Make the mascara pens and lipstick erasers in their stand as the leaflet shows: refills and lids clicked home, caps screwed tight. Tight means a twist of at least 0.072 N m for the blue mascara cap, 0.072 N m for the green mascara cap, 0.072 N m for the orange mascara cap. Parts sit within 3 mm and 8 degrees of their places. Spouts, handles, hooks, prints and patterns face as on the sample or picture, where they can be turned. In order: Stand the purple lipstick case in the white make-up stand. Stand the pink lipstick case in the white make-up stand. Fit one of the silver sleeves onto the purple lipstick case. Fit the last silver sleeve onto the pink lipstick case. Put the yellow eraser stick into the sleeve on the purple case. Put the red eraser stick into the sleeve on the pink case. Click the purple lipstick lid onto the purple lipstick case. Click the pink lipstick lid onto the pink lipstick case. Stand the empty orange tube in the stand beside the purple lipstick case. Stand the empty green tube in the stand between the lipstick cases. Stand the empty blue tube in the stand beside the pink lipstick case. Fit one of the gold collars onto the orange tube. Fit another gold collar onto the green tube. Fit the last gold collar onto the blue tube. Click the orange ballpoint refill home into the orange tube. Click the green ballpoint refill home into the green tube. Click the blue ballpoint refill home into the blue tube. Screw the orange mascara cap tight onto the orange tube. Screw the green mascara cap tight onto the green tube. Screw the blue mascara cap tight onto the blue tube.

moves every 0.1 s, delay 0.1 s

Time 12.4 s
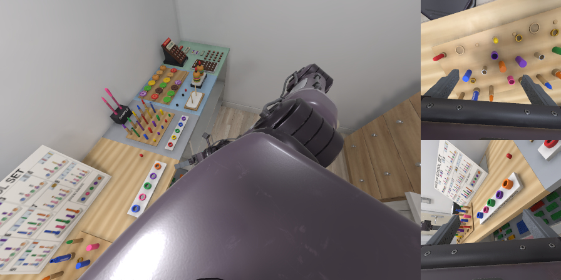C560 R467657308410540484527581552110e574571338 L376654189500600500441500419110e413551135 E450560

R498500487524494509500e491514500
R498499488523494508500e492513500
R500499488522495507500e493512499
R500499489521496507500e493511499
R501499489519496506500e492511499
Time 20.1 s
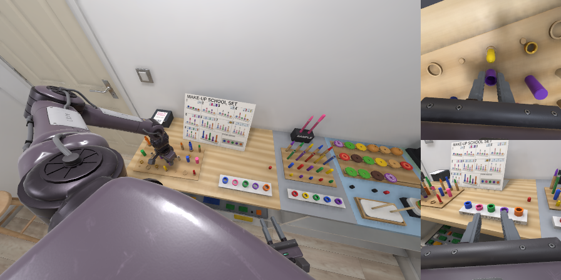C553 R555658272483522596598500518033e611588179 L440686348500600500415500552020e402559318 E534553

L501488499
L505479498501501500500
L512472496
L526472491500502500500
L540476487
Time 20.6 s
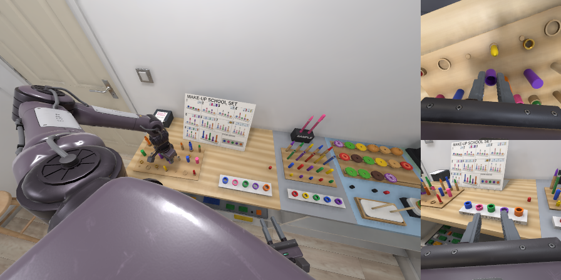C553 R555658272483522596598500518033e611588179 L442678347500600501415500553020e399557314 E534553

L548483485500502501500e518502519
L550489485500503500500e526503524
L551492484500503500500
R500499498 L551495483499502500500
L551497483499502500500
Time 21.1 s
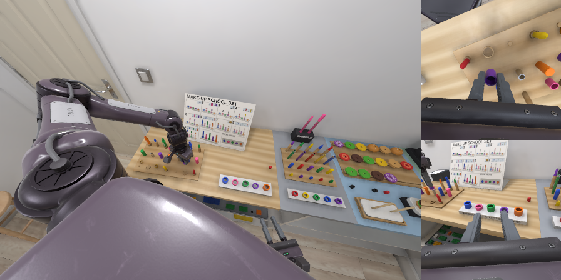C553 R555658272483522596598500518033e611588179 L467669340500600501418499557020e409557324 E534553

L551497483500503500500
L551498484e546508521
L551499484500502500500e548508518
L551500484500503499500e551508514
L551501484500503499500e552508510
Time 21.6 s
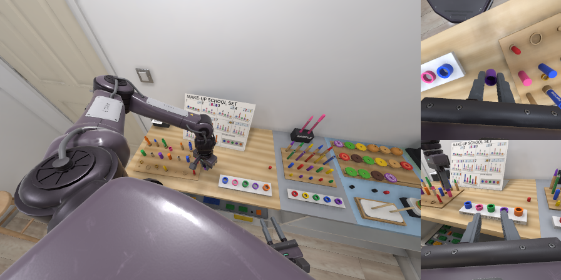C553 R555658271483522596598500518033e611588179 L496669332500600500420499560020e432562336 E534553

L551500484500502500500
L550501484500502500500
L550502484500502499500
L550502484500502500500e553507494
L551502484500503500500
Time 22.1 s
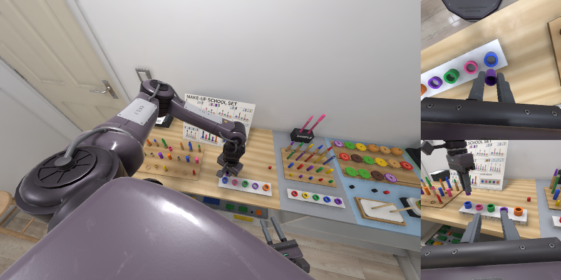C553 R555658271483522596598500518033e610588179 L524670324500600500423500564020e460568338 E534553

L550503485
L547505486500502499500
L542505487500503499500
L533507489501503499500
L525508492501502500500e528503483
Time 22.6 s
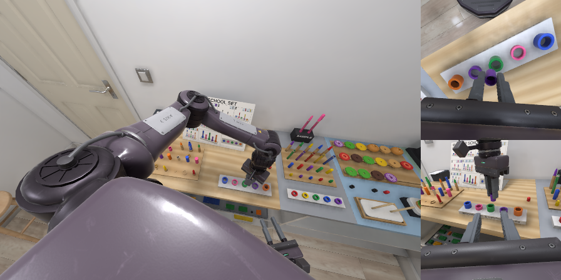C553 R555658271483522596598500518033e610588179 L551672316500600500426500567020e486572331 E534553

L514507495500502500500
L506506498
L500504500
hold
hold
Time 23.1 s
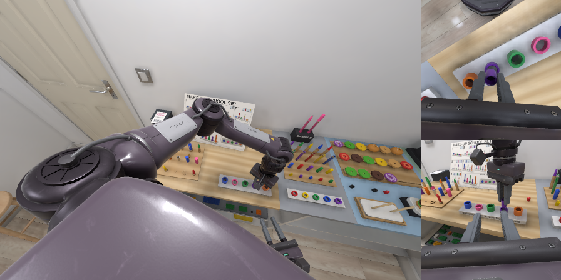C553 R555658271483522596598500518033e610588179 L559676314499600500428499569020e494573325 E534553

L499499499
L499500499
L499502500
L498504500
L498506500
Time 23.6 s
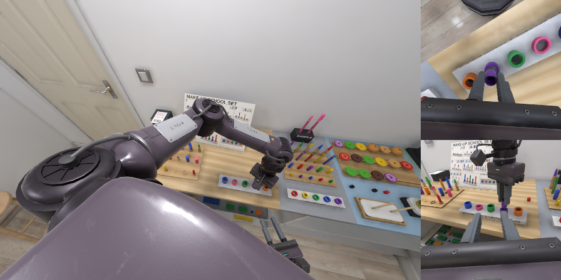C553 R555658271483522596598500518033e610588179 L559677314499600500428499569020e494574325 E534553

L498508501
L498509501
L498509500
L499509500
L499509499500500499500
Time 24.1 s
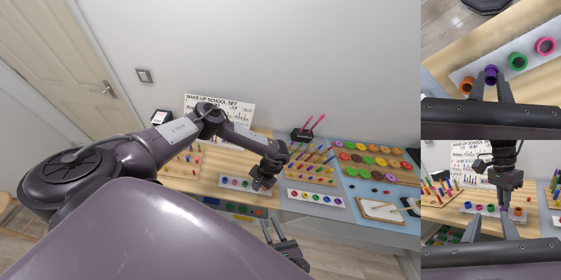C553 R555658271483522596598500518033e610588179 L559681314499600500428499569020e495576324 E534553

L499505499
hold
hold
L499501500500500500514
hold
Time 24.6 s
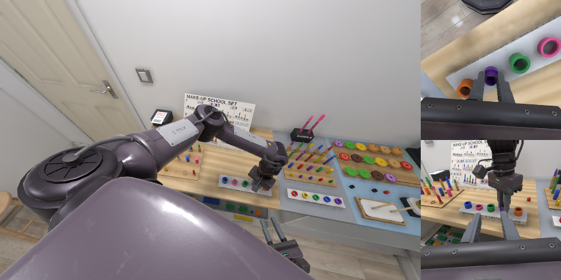C553 R555658271483522596598500518033e610588179 L559684314500600501428500569020e495578323 E534553

hold
hold
hold
L498498499
L498494499
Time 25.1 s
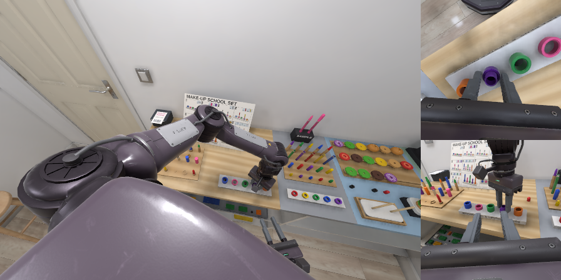C553 R555658271483522596598500518033e610588179 L559684314500600500428500569034e495578323 E534553

L498486500
L494481503500501500500
L486481506500503500500
L474483511500504500500e478485518
L461485518500505500500e466484522
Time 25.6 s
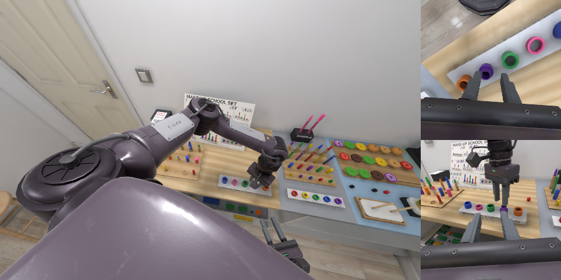C553 R555658271483522596598500518033e610588179 L555676316500600501430500571034e491574327 E534553

L453487522499506500500e458485522
L450488523499507500500e455487519
L450489523500507500500e454487515
L449491523500507500500e454486511
L450491523500507500500e454486507
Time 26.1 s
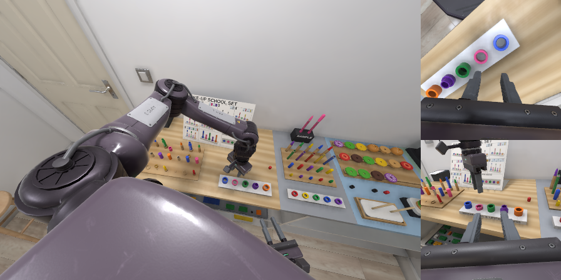C553 R555658271483522596598500518033e610588179 L530670328500600500439500579034e468566338 E534553

L449492524500507500500e453485504
L449492524500506500500
L449492523500506500500
L450493524500507500500
L450494524500507500500
